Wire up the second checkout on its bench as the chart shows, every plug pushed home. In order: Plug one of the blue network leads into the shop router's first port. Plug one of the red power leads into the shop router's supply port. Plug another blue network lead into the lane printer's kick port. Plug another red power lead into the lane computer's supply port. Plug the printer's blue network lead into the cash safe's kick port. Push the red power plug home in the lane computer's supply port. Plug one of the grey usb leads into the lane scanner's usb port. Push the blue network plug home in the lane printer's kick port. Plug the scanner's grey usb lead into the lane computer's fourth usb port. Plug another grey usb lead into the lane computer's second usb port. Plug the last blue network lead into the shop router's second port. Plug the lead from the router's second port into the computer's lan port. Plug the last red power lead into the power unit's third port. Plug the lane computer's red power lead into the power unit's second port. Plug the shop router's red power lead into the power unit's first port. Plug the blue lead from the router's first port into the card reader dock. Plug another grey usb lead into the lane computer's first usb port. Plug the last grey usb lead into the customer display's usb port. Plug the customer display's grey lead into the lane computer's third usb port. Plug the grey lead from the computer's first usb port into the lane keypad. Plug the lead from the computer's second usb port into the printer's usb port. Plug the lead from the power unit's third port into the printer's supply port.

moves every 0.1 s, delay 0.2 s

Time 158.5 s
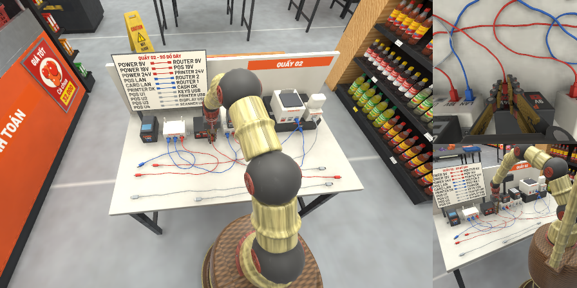C555 R490720413500600500400500490012e510576341

R500498506
R500497509
R500497511
R499497512
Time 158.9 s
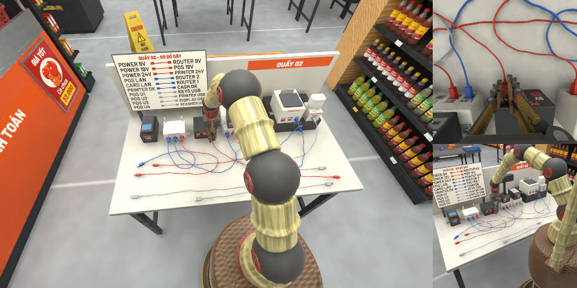C555 R490720415500600499400500490012e510577343

R499497512
hold
R500497504
R501497500
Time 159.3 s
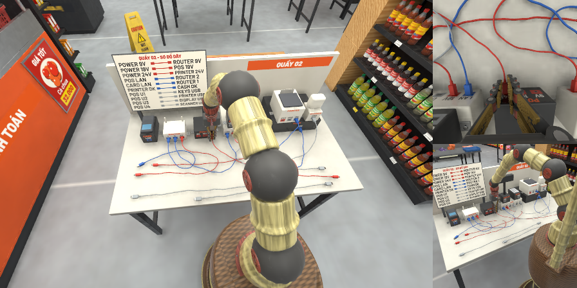C555 R489720418500600498400500490012e510579345

R501497499
R501497498
R501497498
hold
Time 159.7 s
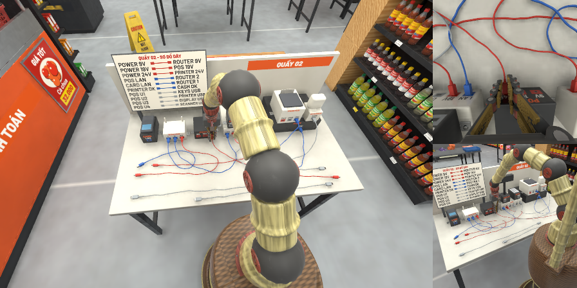C555 R490720417500600500401500490012e510578343

hold
R501497498500500500510
R501497499
Re498498508
hold
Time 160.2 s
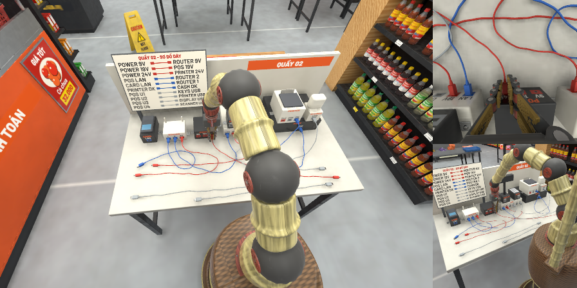C555 R490720416500600500401500490012e510577342

hold
hold
hold
hold
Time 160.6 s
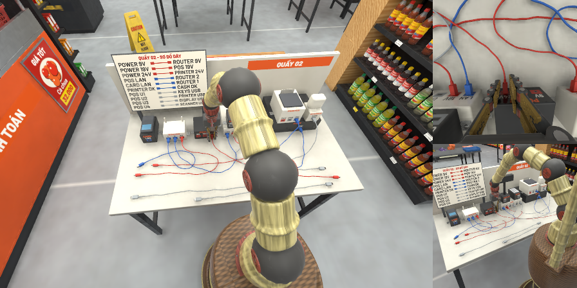C555 R490719416500600500401500490022e510576343

R501493493
R501486487501500500528
R495479478501496500500
R487477471500491500500
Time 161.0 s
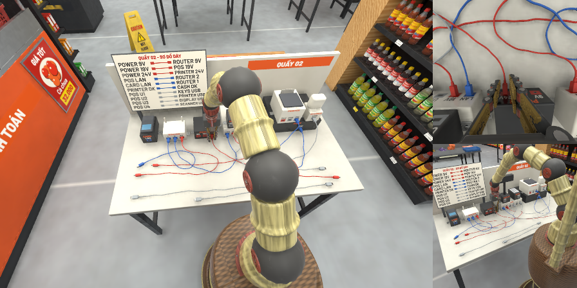C555 R490718414500600500401500490022e510575342

R472482470499483500500
R458490472499476500500
R451497474499472500500
R449499477500471500500
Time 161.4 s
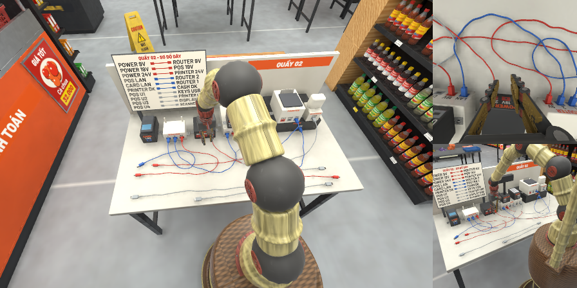C555 R481710404500600501404500472034e507567335

R449501477500472500500
R450500477500472500500
R450500477499472501500
R450499477499472501500
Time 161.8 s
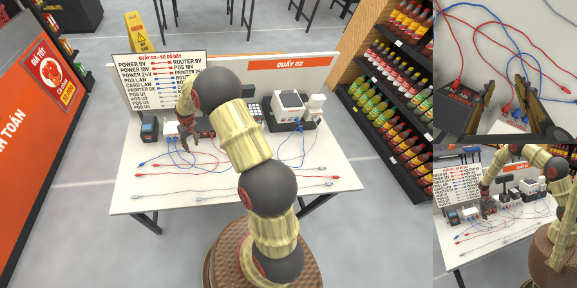C555 R459711394501600501424501435050e496566329

R450500478500472501500
R450500478500472501500
R452500478500473501500
R454500480500474501500
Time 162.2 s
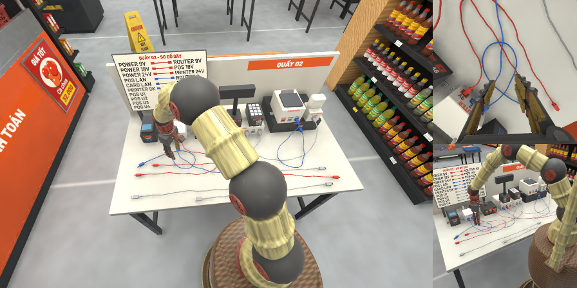C555 R437711384501600501458501409050e485569324

R462503482500478501500
R471506486500483501500
R483508491500490501500
R492509496
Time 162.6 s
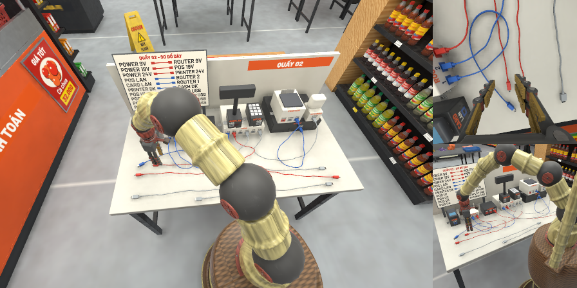C555 R419713377501600501493501400050e475573320

R498505498
R500500499
Re494503505
hold
